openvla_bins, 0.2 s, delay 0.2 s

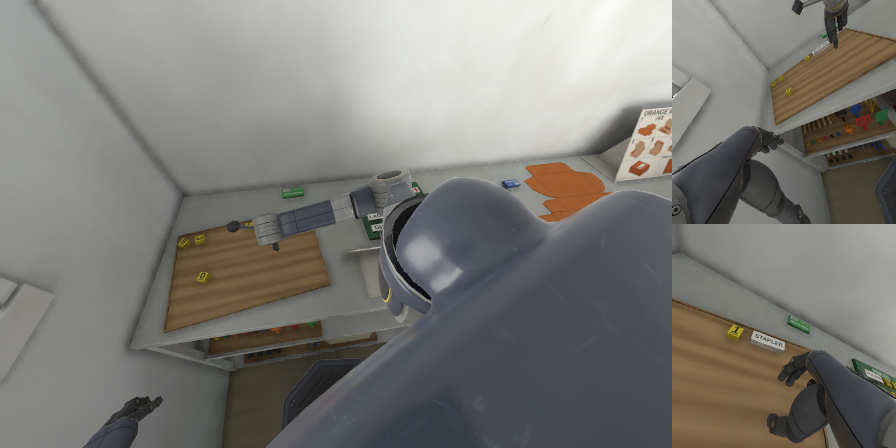R -195 55 759, -12 63 76, 2 -77 64, 47, tips 15 16 124, 24 77 125, 6 78 125, -10 40 66, -22 39 59. L -326 386 400, 0 62 79, 46 70 -55, 96, tips 15 12 123, 21 -106 124, 4 -106 125, -13 -107 122, -28 -104 102. Base. Head -47 52. Camera 706, 0 -61 -79

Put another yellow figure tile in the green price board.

89 144 119 129 129 133 125 128 128 128 128 128 128 128 128 128 128 128 128 128 128 128 128 128 128 128 128 128 255 128 128 128 128 128 128 128 128 128 128 128 128 128 128 128 128 128 128 128 128
